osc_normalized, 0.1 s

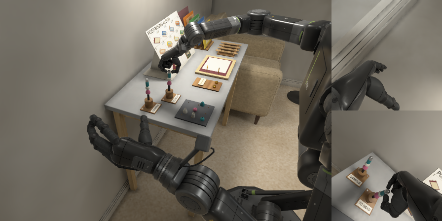R 602 -177 145, -1 -1 -100, 99 11 -1, 7, tips 17 31 107, 18 63 108, 7 44 73, -10 41 64, -22 40 58. L 475 362 336, 76 -65 5, -60 -73 -32, 96, tips 15 12 123, 21 -106 124, 4 -106 125, -13 -107 122, -28 -104 102. Base. Camera 221 640 662, 34 -69 -64, -90 -43 -2

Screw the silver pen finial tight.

[0.003, 0.000, 0.000, -0.001, 0.003, 0.242, 0.84, 0.000, 0.000, 0.000, 0.000, 0.000, 0.000, 0.000, 0.000, 0.006, 0.000, -0.002, 0.007, 0.000, 0.000, 0.000, 0.000, 0.000, 0.000, 0.000, 0.000, 0.000, -1.00, 0.000, 0.000, 0.000, 0.000, 0.000, 0.000, 0.000, 0.000, 0.000, 0.000, 0.000, 0.000, 0.000, 0.000, 0.000, 0.000, 0.000, 0.000]
